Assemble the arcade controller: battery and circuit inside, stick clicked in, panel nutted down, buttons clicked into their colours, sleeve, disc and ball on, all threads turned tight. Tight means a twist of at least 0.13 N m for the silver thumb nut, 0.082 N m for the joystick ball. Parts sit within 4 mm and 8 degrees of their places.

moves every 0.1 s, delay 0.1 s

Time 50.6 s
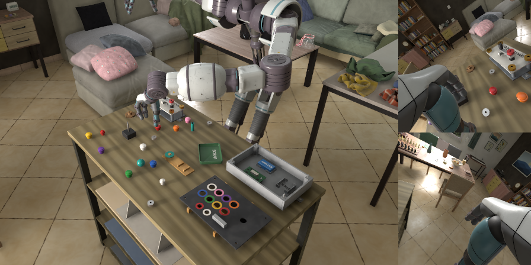C537 R424636715500600500403500477119t521486652i530630654m506630655e467630825 L439707554501600500566499425064t521484653i530400655m506400655e564640531

L449505526e450504519
L452509524e452506520
L459513521e460508519
L473516514e473509514
L486517507
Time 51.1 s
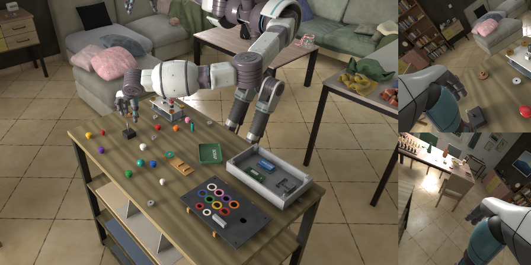C537 R423636715500600500403500477119t521486652i530630654m506630655e467630825 L418712566501600501566499425064t521484653i530400655m506400655e543643541

hold
L500504499
hold
hold
hold
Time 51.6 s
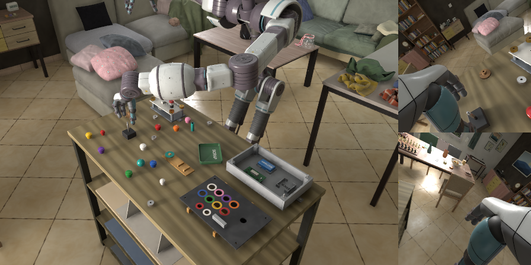C537 R424636715500600500403500477119t521486652i530630654m506630655e467630825 L417715567501600500566500425064t521484653i530400655m506400655e542645542

hold
L501508499
L501517499
L501525499
L500526500500501500500e498513503
